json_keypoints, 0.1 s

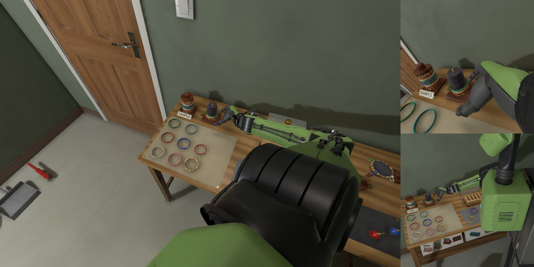R 440 -548 73, 65 28 -70, 40 -92 0, 51, tips 15 2 125, 15 92 125, 7 43 75, -10 40 66. Base. Head -46 54. Camera 101 -54 735, 41 -43 -80, -72 -69 0
{"arm": {"points": [361.3, -581.8, 157.6, 425.5, -515.6, 73.0, 453.6, -580.6, 73.1], "thumb": [15.0, 1.8, 124.6], "index": [15.1, 92.0, 125.4], "middle": [6.5, 43.3, 74.8], "ring": [-9.7, 39.8, 66.2]}, "base": [0.0, 0.0, 0.000], "head": [-0.809, 0.934]}

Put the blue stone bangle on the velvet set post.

{"arm": {"points": [363.4, -543.6, 151.1, 420.1, -469.1, 68.2, 455.8, -530.0, 67.9], "thumb": [15.1, 2.4, 124.7], "index": [15.2, 91.3, 125.4], "middle": [6.6, 43.2, 74.7], "ring": [-9.7, 39.8, 66.3]}, "head": [-0.807, 0.934]}
